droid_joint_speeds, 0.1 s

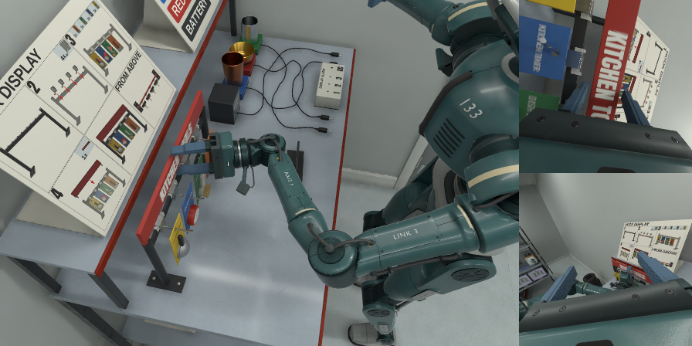R joints 83 50 -28 136 -105 63 42, 368 -78 570, 64 76 -7, 76 -64 0, 110. L joints 68 20 -86 83 -21 -81 6, 676 124 250, 95 31 1, -1 0 100, 60. Torso joints 476. Base. Camera 419 626 954, 9 -57 -81, -99 -16 0

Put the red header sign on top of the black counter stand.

[0.00, 0.00, 0.00, 0.00, 0.00, 0.00, 0.00, 0.00, -0.03, 0.00, 0.00, 0.07, 0.02, -0.06, -0.03, 0.45, 0.000, 0.000, 0.000, 0.00]
